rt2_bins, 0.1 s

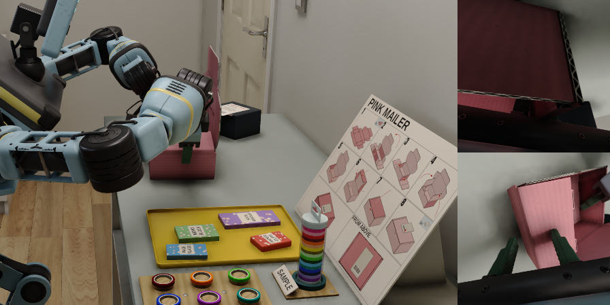R 531 -102 87, 2 55 -83, 3 83 55, 55. L 557 147 27, 56 4 -83, 5 99 9, 13. Base. Camera 330 -1576 599, 19 92 -33, 98 -19 5

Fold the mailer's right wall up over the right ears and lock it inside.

0 128 134 127 124 127 128 128 128 128 128 128 128 128 232 128 128 128
